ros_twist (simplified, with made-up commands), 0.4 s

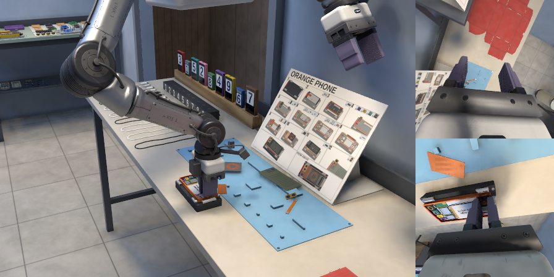R 291 -230 43, 0 0 -100, 97 -26 0, 14. L 624 -116 442, 56 0 -83, -1 -100 -1, 63. Base. Camera 1060 -900 645, -69 60 -41, 66 75 0

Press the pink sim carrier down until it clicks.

right_twist: {linear: {x: 0.000, y: 0.000, z: 0.000}, angular: {x: 0.00, y: 0.00, z: 0.00}}
right_gripper: {position: 0.000}
left_twist: {linear: {x: 0.000, y: 0.000, z: 0.000}, angular: {x: 0.00, y: 0.00, z: 0.00}}
left_gripper: {position: 0.063}
cmd_vel: {linear: {x: 0.000, y: 0.000}, angular: {z: 0.000}}
